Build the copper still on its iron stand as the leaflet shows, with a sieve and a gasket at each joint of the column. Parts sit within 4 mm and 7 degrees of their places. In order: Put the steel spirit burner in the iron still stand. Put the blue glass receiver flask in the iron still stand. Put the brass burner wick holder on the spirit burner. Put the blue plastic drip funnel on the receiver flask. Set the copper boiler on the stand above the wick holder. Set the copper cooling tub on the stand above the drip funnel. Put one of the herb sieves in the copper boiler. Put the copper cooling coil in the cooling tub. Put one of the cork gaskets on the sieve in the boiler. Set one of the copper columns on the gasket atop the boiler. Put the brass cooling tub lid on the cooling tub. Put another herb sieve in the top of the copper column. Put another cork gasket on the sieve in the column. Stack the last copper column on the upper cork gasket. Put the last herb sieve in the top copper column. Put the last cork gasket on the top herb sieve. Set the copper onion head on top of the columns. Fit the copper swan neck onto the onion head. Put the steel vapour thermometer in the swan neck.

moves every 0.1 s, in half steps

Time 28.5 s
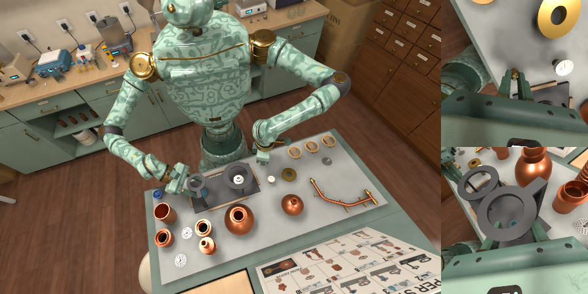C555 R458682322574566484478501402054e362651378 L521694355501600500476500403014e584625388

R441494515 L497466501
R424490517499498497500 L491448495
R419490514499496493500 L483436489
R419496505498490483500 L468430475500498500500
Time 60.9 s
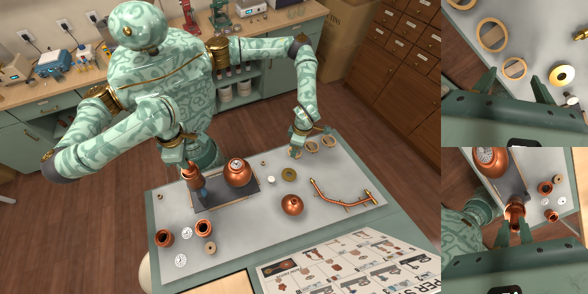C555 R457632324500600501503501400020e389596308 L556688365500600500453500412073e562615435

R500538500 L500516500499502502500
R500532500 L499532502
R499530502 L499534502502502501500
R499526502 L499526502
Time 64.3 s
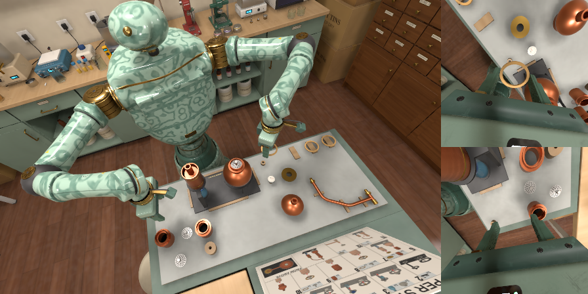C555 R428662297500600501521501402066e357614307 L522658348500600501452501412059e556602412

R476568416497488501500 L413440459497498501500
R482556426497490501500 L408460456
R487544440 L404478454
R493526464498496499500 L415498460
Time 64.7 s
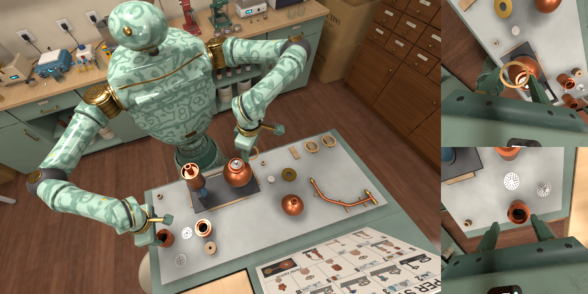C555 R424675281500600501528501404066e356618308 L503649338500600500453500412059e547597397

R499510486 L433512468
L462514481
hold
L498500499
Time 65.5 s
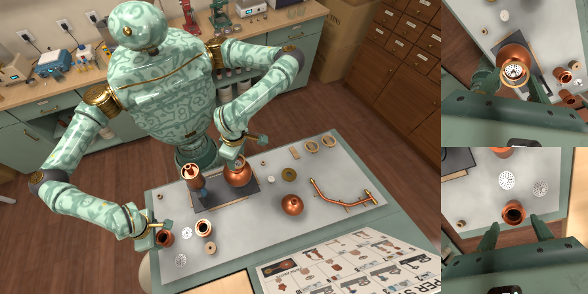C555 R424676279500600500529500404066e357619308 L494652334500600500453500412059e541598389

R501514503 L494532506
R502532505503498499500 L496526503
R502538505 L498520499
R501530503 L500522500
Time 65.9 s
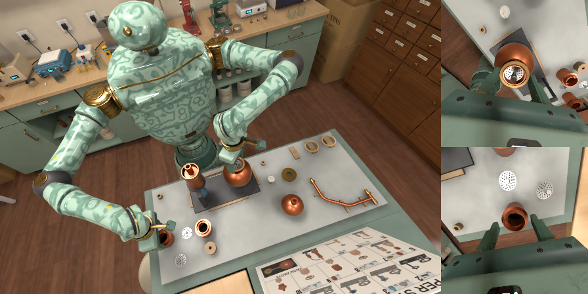C555 R424682280500600501530501405066e357622308 L493658334500600501453501412059e541601388

R500516500 L499516502
hold
hold
hold
hold
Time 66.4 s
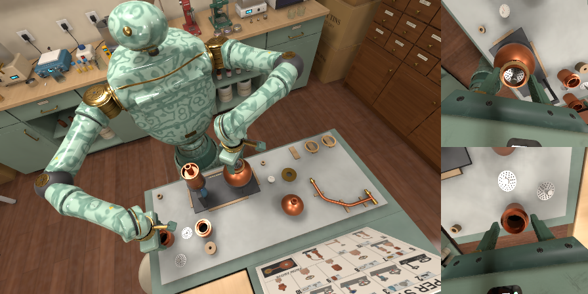C555 R425684280500600501530501405066e357623308 L493659334500600501453501412059e541602388

R499500502500500500468 L502498501500500500517
hold
hold
hold
L499498502
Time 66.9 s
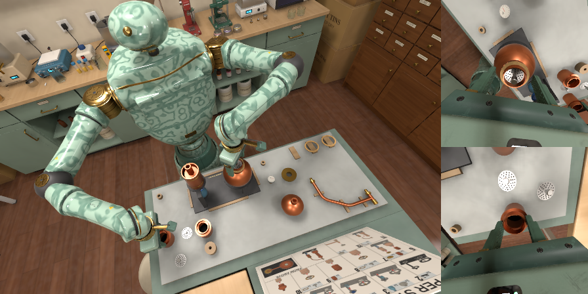C555 R424684280500600501530501405047e357623308 L493659334500600501453501412076e541602388

R499490502 L499474502
R501476503 L499446502
R513452505 L517446503
R530432512 L543470505
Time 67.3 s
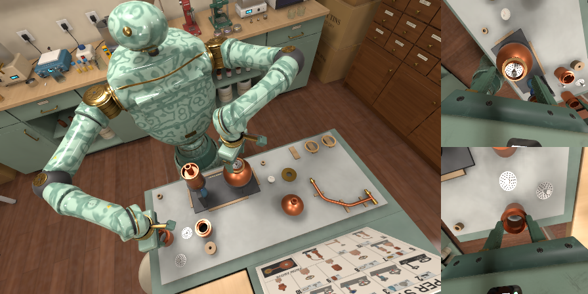C555 R425680280501600501530501405047e358620307 L494652334500600501453501412076e541598389

R552424522 L570506507
R570424530 L586534506
R577424534 L590550507
R577424534 L587554507
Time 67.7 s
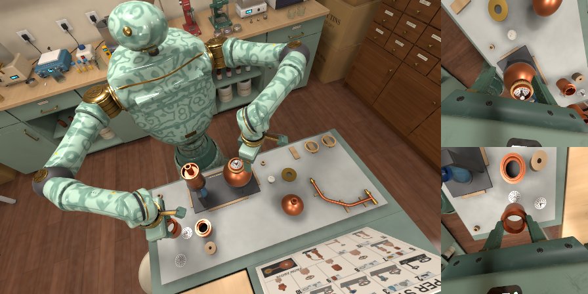C555 R438664286500600501530501405047e368613305 L510657335500600501453501412076e548600397

R576426536498502499500 L583558507498500499500
R577426538 L583562507
R576432544 L578566507
R576438553 L577568506
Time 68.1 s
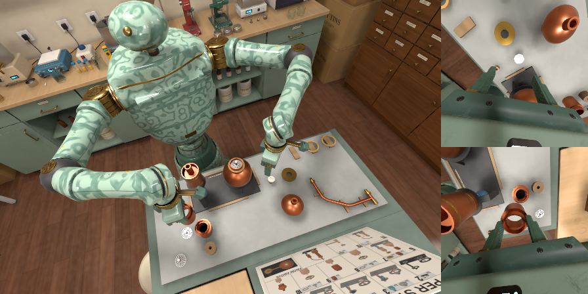C555 R454650294500600501529500404047e382604306 L527670337500600500453500412076e553607404

R574446564e571476512 L575570505
R570454571 L571570505
R567464581 L559564505
R563470588 L545548505498500499500
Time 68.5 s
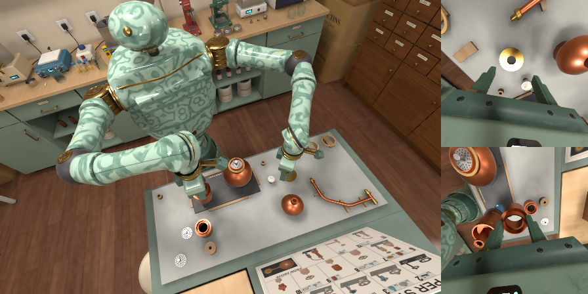C555 R469640308500600500529500404047e397599309 L542684338500600501453500412076e555614407

R559478592500500500500 L525526505
R556482593 L508508502
R548484579
R537488562
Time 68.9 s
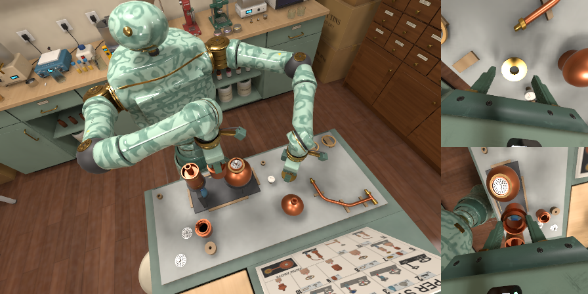C555 R480637327500600500529500404047e410596314 L545688338500600500453500412076e555616408

R521492537
hold
hold
hold
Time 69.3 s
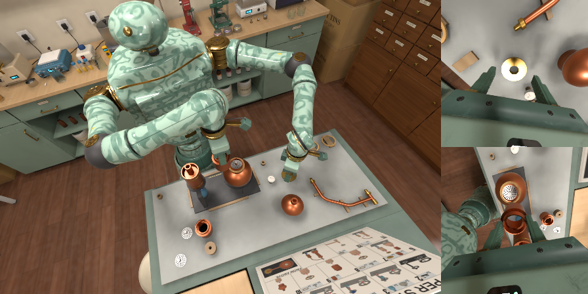C555 R483636331500600500529500404047e413596316 L545688338500600500453500412076e555616408

hold
hold
R526500510
R552504517501500498500e547510526
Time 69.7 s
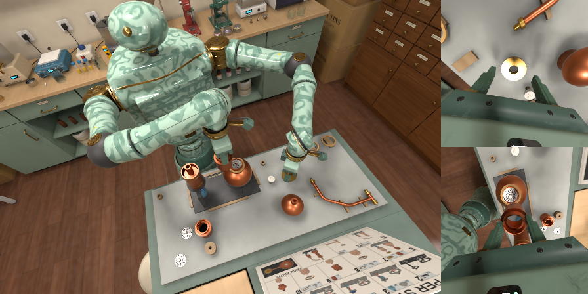C555 R486636332500600501529501404047e415596317 L545688338500600500453500412076e555616408

R557514520502500497500
R546522516 L502502501
R525524509 L499518502500502500500
R509522505 L497532501
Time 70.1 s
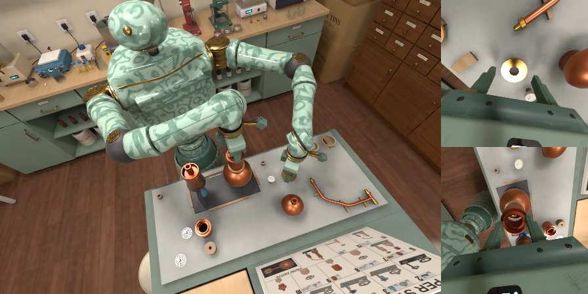C555 R494641335501600502529501404047e423600321 L545690338500600500452500412076e555617408

R502524501 L499536502
R500524500 L500528500
R497514501 L500514500
L499504502
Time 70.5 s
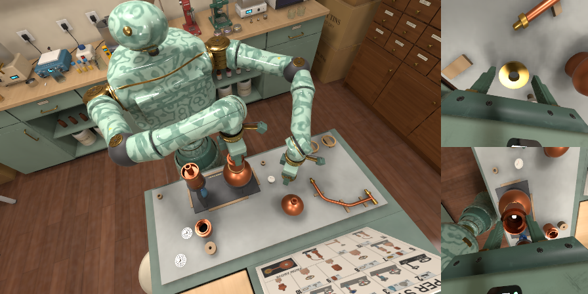C555 R494645335501600502529501404047e423603321 L545695338500600500452500412076e554620407

hold
R499498502
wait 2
R499500502
L500496500
hold
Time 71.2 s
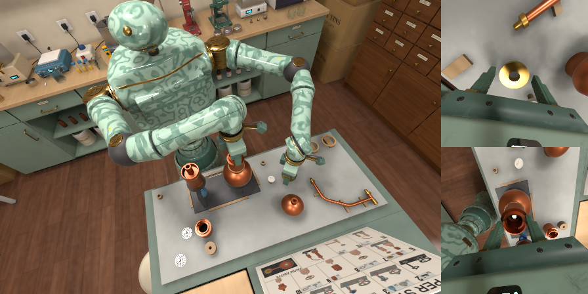C555 R494645335501600502529501404047e423603321 L545695338500600500452500412076e554620407

hold
hold
R499498502
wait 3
R499500502500500500513 L499498502500500500474
hold
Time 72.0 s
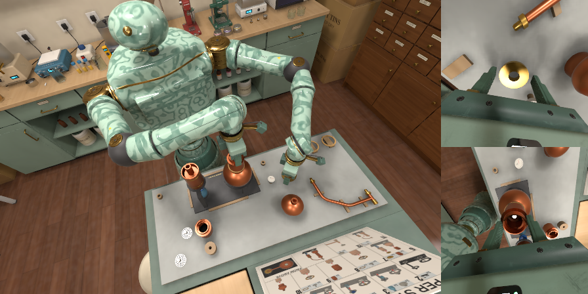C555 R494645335501600501529501404061e423603321 L545695338500600500452500412059e554620407

hold
R500498500
R500492500 L500494500
R499476502 L499484502
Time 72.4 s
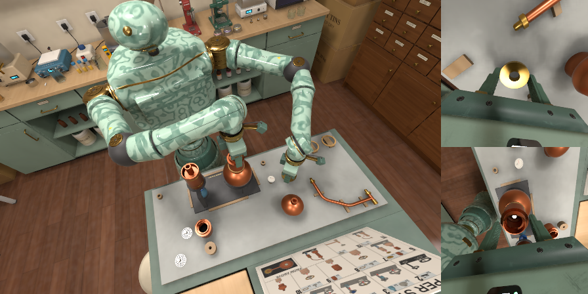C555 R494645335501600502529501404060e423602321 L545695338500600500452500412057e554620407

R492466493501500498500 L494466499
R476468473 L483446493
R460480448 L470428483
R445502426499500502500 L455418475
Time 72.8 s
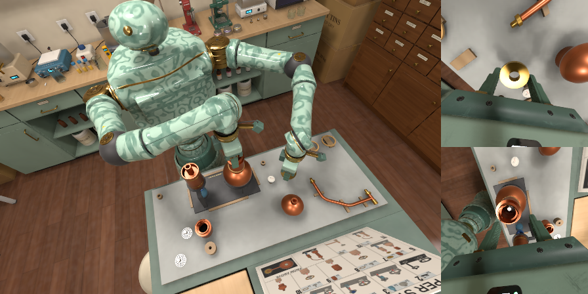C555 R490639330502600502529501404060e419599319 L543685336500600499452500412057e554614407

R438520413 L444414469
R436526409 L441416467
R438524410 L442418468
R437526412e441520474 L442418468
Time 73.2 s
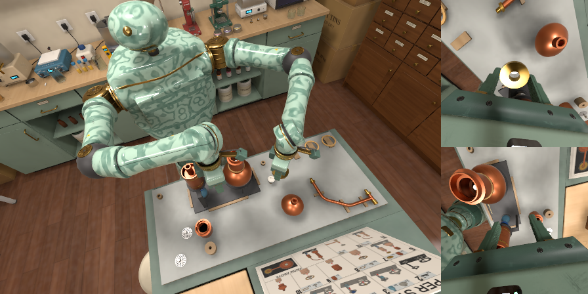C555 R478644311501600502529501404060e405601311 L531668330500600500452500412057e550605400

R436530414497500501500 L441416467
R433538419 L440416469
R433548426 L439418470
R433562440499502502500 L434422470
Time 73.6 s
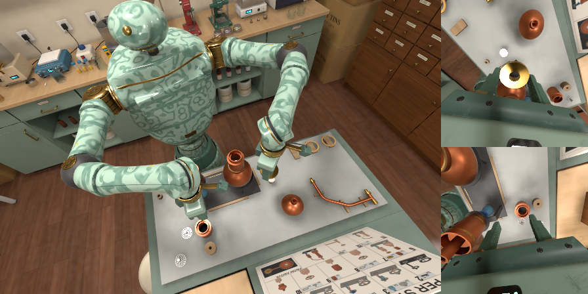C555 R465652294501600501529500404060e393606307 L519651323500600500452500412057e543596392

R435574452 L428428474
R437584470499500502500 L420436479
R440590480 L412444485
R443594491497500501500 L405454490
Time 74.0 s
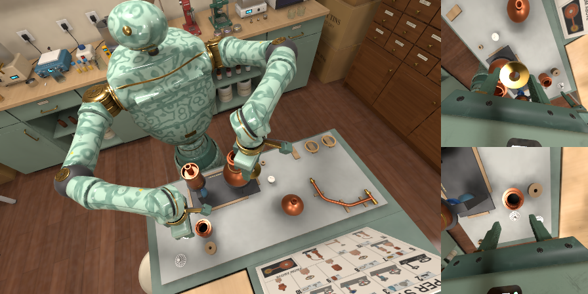C555 R452669286500600501529500404060e381615305 L503637318500600500452500412057e532588384

R449588497e452556503 L400466495
R459572500e463548505 L397476500
R472550501 L397484504
R486524501 L396488506
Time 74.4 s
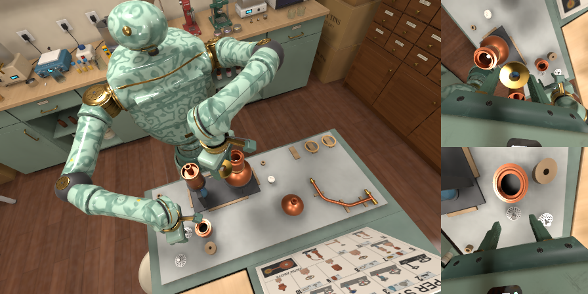C555 R443685285500600500529500404060e373624306 L481632317501600500452500412057e521584377

L402490507499500502500
L421492506e459504479
L447494505
R502500501 L476498503
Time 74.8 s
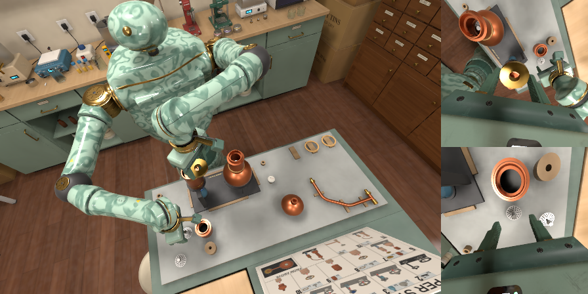C555 R443686285500600500528499404060e373625306 L465630318500600500452500412057e512584373

L493498501
L499498502
hold
R499498502499500502472 L492498507
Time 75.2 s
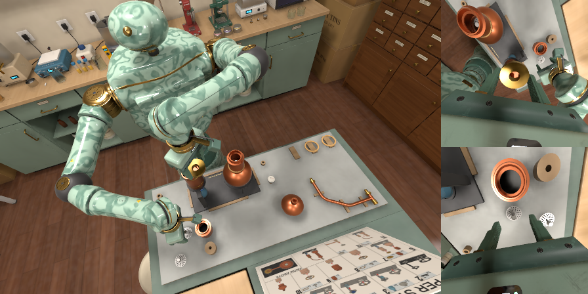C555 R443686285500600500528499404060e373625306 L464630318500600500452500412057e511584373

L468500521502500501500
R500498500500500500500 L454506529
L458512527502500501500
L475518516
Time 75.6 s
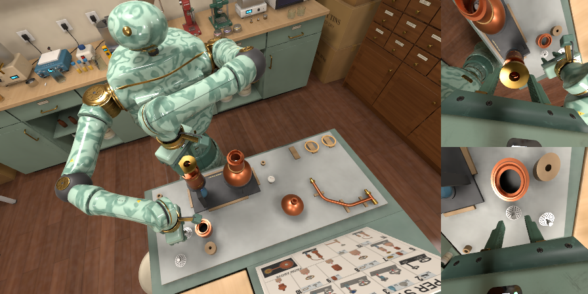C555 R443686285500600499528499404032e373625306 L456632323500600501452500412057e509585372

L491524509502500501500
R501506503 L498528503
R502522505502498501500 L500528500
R502534505502496501500 L500530500
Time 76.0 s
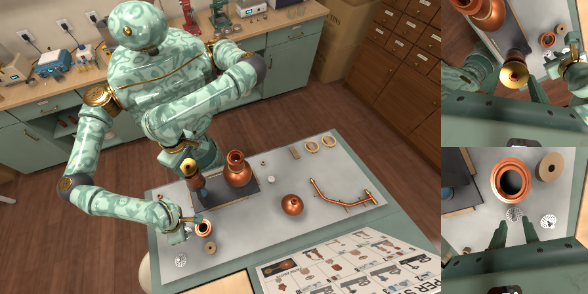C555 R443689285499600500529500404032e373626306 L455638323499600501452501412057e510588371

R501534503 L500530500
R500524500 L499524502
R500510500 L499512502
R499502502
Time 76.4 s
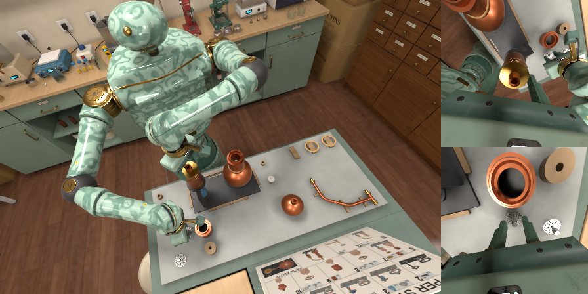C555 R443693285499600500530501405032e374629306 L455642323499600501452501412057e511591370

hold
hold
R500498500500500500474 L501500503500500500516
hold
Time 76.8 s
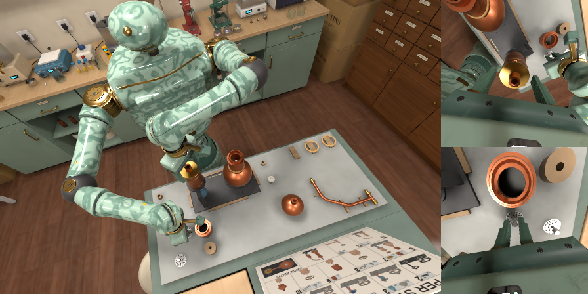C555 R443693285499600500530500405011e374629306 L455642323499600501452501412073e511591370

hold
hold
R499494502 L500494500
R499484502 L500480500
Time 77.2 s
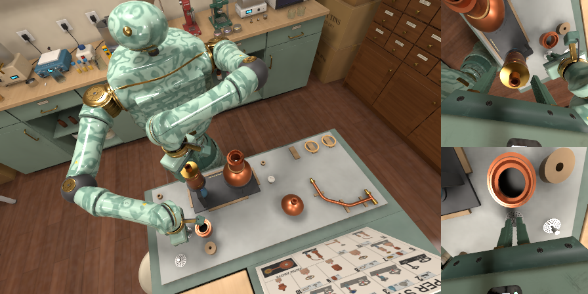C555 R443692285499600500530500405010e374628306 L456642323499600501452501412073e511591370

R501464503500500500504 L508466502
R505438507 L533460502
R511414513 L564468504
R519400520 L592484503
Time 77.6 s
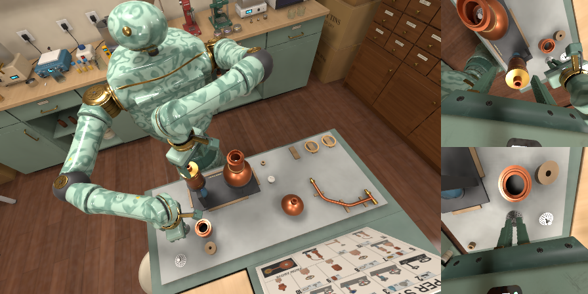C555 R444679287500600500530500405010e374622305 L464635323499600501452501412073e514587373

R522392522 L608496503
R523392524 L611500502e566508537
R521390523 L611502502
R522390526500502500500 L613502503
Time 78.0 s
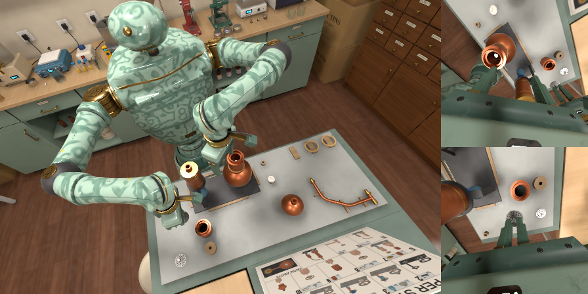C555 R449656292499600500530500405011e377609305 L488635324499600501452501412073e528588381

R526392528 L613502503
R531398535 L611502502
R540408543 L611506507
R554422555e556460515 L610514513499498497500
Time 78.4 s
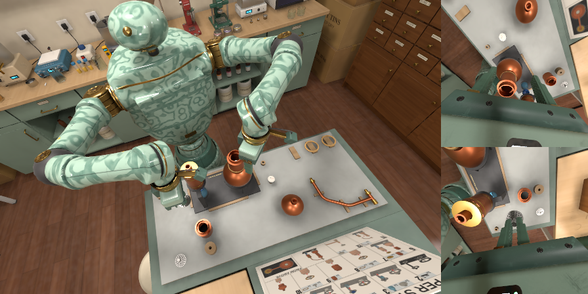C555 R456636299499600500529500404011e384596307 L511637324499600501452500412073e538588390

R564440565 L605522522
R571462574 L600532530
R575480578 L594542541
R579492580 L586552548
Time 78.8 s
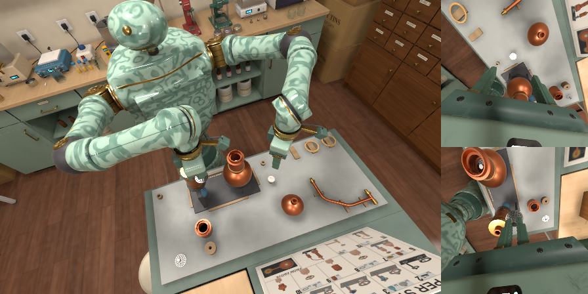C555 R471629315499600500529500404011e399591311 L531644331499600501453500412073e547591400

R581500581 L577560554
R579510580 L571562558
R570520571 L567564560
R551530553 L564564561
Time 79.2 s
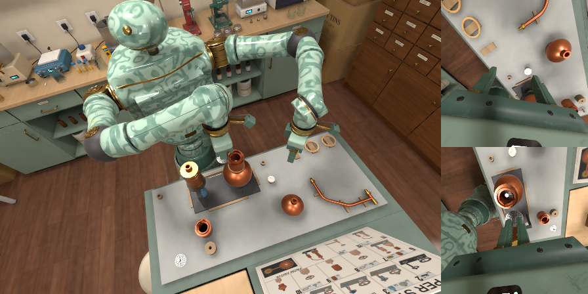C555 R486632331498600500529500404011e415592318 L546658343499600501453500412073e556599413

R530530533 L564564561
R513518514e512522502 L564564561498500499500
R503506504 L564566561
L566566562
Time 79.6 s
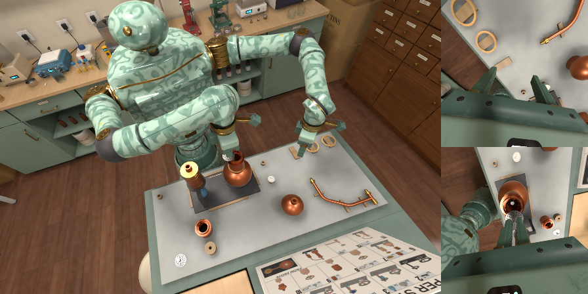C555 R489635333499600500529500404011e419595320 L560672356499600500453500412073e560606427

L566566562
L564566561501500498500
L560560556
R499498502500502500500 L552548547
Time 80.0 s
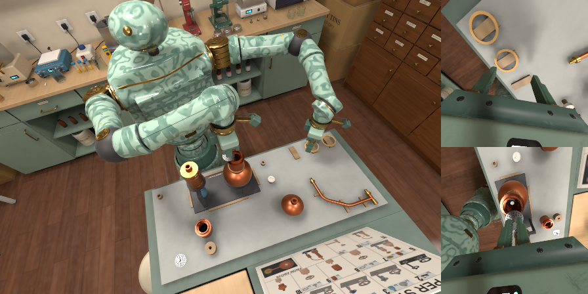C555 R489635333499600500529500404011e419595320 L573685368500600500453500412073e562612437

L536534534
L515516518
L504504505
R498500499
hold
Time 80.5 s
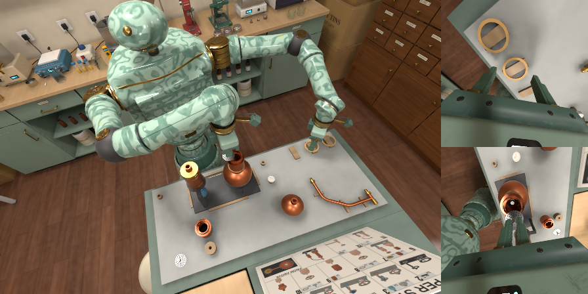C555 R489635333499600500529500404011e419595320 L576688371500600500453500412073e562613440

hold
R518506508
R534512512 L497500501
R528518511 L498518499
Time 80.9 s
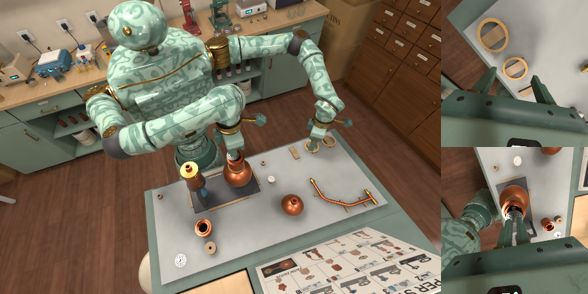C555 R493637335499600500529501404011e423596322 L576688371500600500453500412073e562614440

R510522506 L498536499
R500524500 L497536498
R498522499501500498500 L498526499
R499514502 L500514500
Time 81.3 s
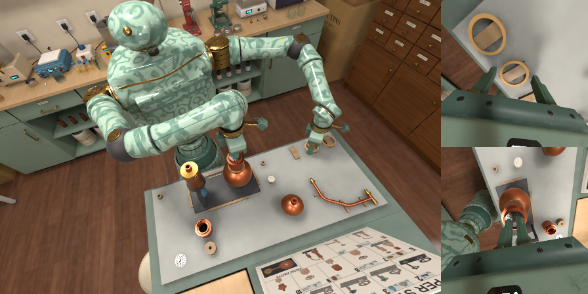C555 R494641335500600501528501404011e424599322 L576696371500600500453500412073e562616438

hold
hold
hold
R500500500
hold
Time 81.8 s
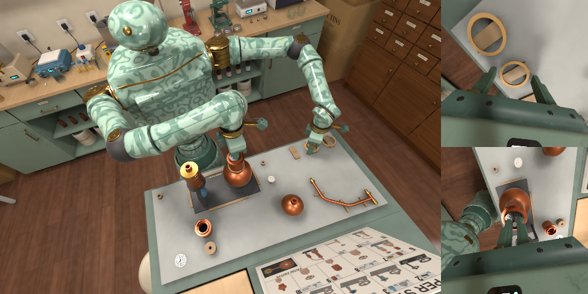C555 R494641335500600501529501404011e424599322 L576696371500600500453500412073e562616438

hold
hold
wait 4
R500500500500500500540 L500500500500500500484
R500500500500500500540
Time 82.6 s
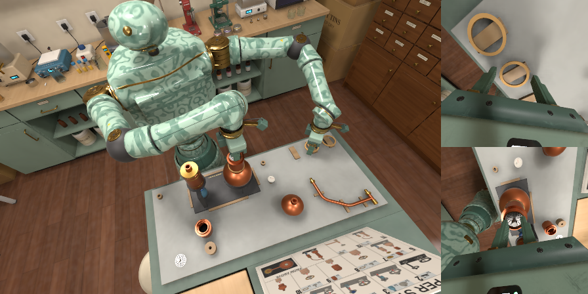C555 R494642335499600501529501404041e424599322 L576696371500600500453500412060e562616438

R499498502500500500540
R499498502500500500515 L499498502
R497494501 L499496502
R497482501 L499486502
